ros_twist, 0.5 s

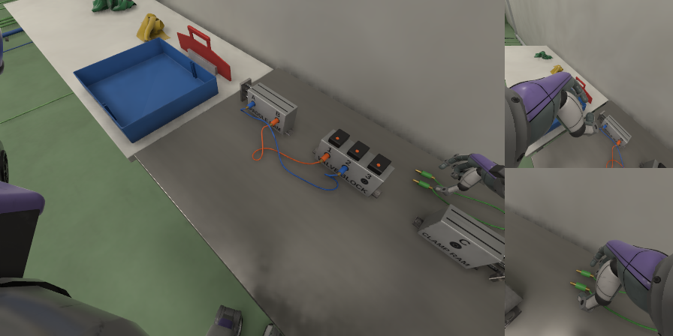R 537 -376 58, 12 38 -92, 96 -28 1, 42, tips 15 8 118, 15 86 119, 7 44 75, -10 40 66. L 473 313 424, 40 -58 -71, -82 -57 0, 14, tips 17 -27 106, 17 -68 108, 7 -44 75, -10 -40 66. Base. Head 16 57. Camera 111 19 564, 52 15 -84, 28 -96 0

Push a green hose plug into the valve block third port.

right_twist: {linear: {x: -0.015, y: -0.043, z: -0.028}, angular: {x: -0.04, y: 0.03, z: 0.00}}
right_gripper: {position: 0.042}
right_thumb: {thumb_x: 0.000, thumb_y: 0.000, thumb_z: 0.000}
right_index: {index_x: 0.000, index_y: 0.000, index_z: 0.000}
right_middle: {middle_x: 0.000, middle_y: 0.000, middle_z: 0.000}
right_ring: {ring_x: 0.000, ring_y: 0.000, ring_z: 0.000}
left_twist: {linear: {x: 0.000, y: 0.000, z: 0.000}, angular: {x: 0.00, y: 0.00, z: 0.00}}
left_gripper: {position: 0.015}
left_thumb: {thumb_x: 0.000, thumb_y: 0.000, thumb_z: 0.000}
left_index: {index_x: 0.000, index_y: 0.000, index_z: 0.000}
left_middle: {middle_x: 0.000, middle_y: 0.000, middle_z: 0.000}
left_ring: {ring_x: 0.000, ring_y: 0.000, ring_z: 0.000}
cmd_vel: {linear: {x: 0.000, y: 0.000}, angular: {z: 0.000}}
head: {pan: 0.00, tilt: 0.00}
